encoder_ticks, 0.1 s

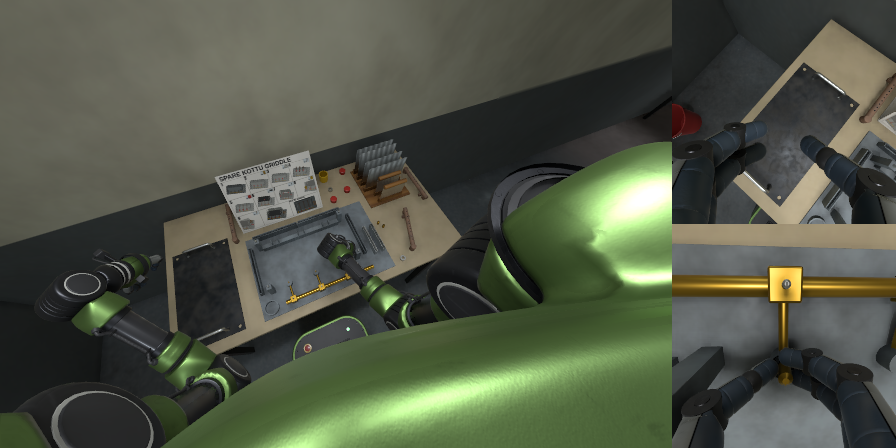R joints -17 -7 84 -35 -87 -74, 392 -184 42, -1 7 -100, -9 99 7, 5, tips 0 -14 145, 12 4 143, -12 12 145. L joints 33 1 126 36 -99 97, 482 413 356, 32 30 -90, 57 -82 -7, 30, tips 0 24 146, 12 -23 147, -12 -23 147. Torso joints 816. Base. Camera 94 -25 1003, 44 -19 -88, -39 -92 0
1858,1970,3009,1647,1063,1210,5,0,-14,145,12,4,143,-12,12,145,2419,2062,3485,2458,920,3156,30,0,24,146,12,-23,147,-12,-23,147,816,0,0,2048

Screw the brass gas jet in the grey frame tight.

1824,1948,3022,1583,1145,1114,1,0,-7,142,12,6,144,-12,9,144,2419,2061,3486,2459,920,3156,30,0,24,145,12,-23,146,-12,-23,146,816,0,0,2048
